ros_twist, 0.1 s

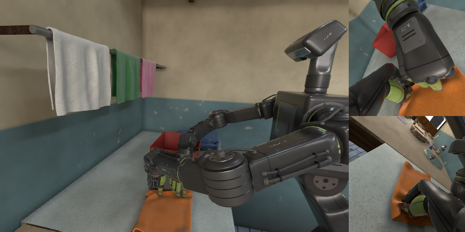R 451 70 23, 0 0 -100, 6 100 0, 0, tips 14 36 125, 22 50 126, 4 50 125, -13 48 122, -27 49 109. L 547 78 23, 0 0 -100, -27 96 0, 0, tips 16 -34 124, 21 -49 125, 3 -47 126, -13 -47 122, -28 -49 109. Base. Camera 347 701 487, 23 -95 -21, -97 -24 4

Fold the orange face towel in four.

right_twist: {linear: {x: 0.009, y: -0.011, z: -0.012}, angular: {x: 0.00, y: 0.01, z: 0.09}}
right_gripper: {position: 0.000}
right_thumb: {thumb_x: 0.000, thumb_y: 0.000, thumb_z: 0.000}
right_index: {index_x: 0.000, index_y: 0.000, index_z: 0.000}
right_middle: {middle_x: 0.000, middle_y: 0.000, middle_z: 0.000}
right_ring: {ring_x: 0.000, ring_y: 0.000, ring_z: 0.000}
right_little: {little_x: 0.000, little_y: 0.000, little_z: 0.000}
left_twist: {linear: {x: -0.001, y: -0.015, z: -0.005}, angular: {x: 0.00, y: 0.00, z: 0.00}}
left_gripper: {position: 0.000}
left_thumb: {thumb_x: 0.000, thumb_y: 0.018, thumb_z: 0.010}
left_index: {index_x: 0.000, index_y: 0.000, index_z: 0.000}
left_middle: {middle_x: 0.000, middle_y: 0.000, middle_z: 0.000}
left_ring: {ring_x: 0.000, ring_y: 0.000, ring_z: 0.000}
left_little: {little_x: 0.000, little_y: 0.000, little_z: 0.000}
cmd_vel: {linear: {x: 0.000, y: 0.000}, angular: {z: 0.00}}
